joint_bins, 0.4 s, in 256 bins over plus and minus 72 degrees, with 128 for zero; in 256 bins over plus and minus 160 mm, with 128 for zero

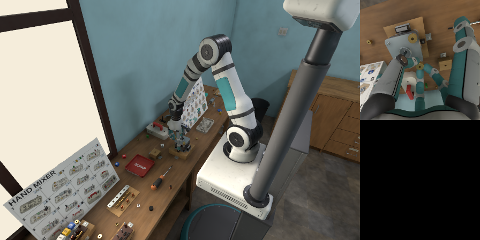R joints 15 28 125 0 27 -39, 465 -107 139, 0 0 -100, 91 41 0, 15, tips 0 -15 147, 97 -32 141, 9 12 146, -9 13 146, -97 -32 141. Torso joints 742. Base. Camera -21 662 958, 41 -69 -60, -85 -52 2

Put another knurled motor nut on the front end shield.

128 129 128 128 127 128 1 128 128 128 128 128 128 128 128 128 128 128 128 128 128 128 128 128 128 128
